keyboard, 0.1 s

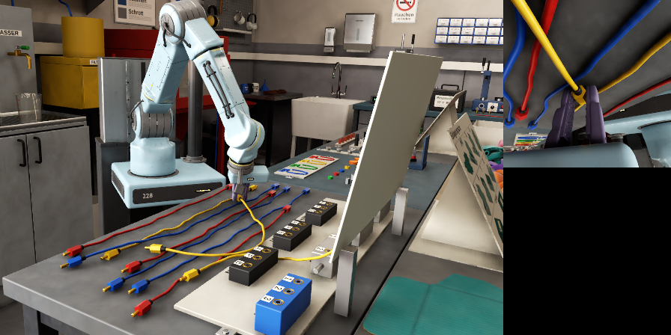R -24 378 1185, -7 95 30, -97 0 -25, 15. Camera 393, 1 24 97, 100 -4 0

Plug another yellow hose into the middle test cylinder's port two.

> r8 s1 x15
